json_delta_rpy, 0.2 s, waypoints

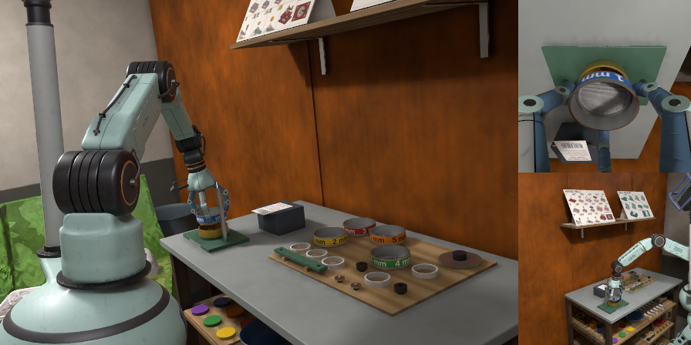R 400 505 89, 15 -2 -99, 51 86 7, 90, tips 0 -54 147, 45 26 147, -46 26 146. Base. Camera -178 -878 498, 48 86 -19, 85 -50 -12

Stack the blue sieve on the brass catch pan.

{"arm": {"position": {"x": 0.2, "y": -1.1, "z": -12.5}, "rotation": {"roll": 0.0, "pitch": 0.5, "yaw": 0.0}, "grip": 0.53, "thumb": {"thumb_x": 0.0, "thumb_y": 16.6, "thumb_z": -1.6}, "index": {"index_x": -23.8, "index_y": -12.9, "index_z": -4.9}, "middle": {"middle_x": 23.1, "middle_y": -12.7, "middle_z": -4.0}}}
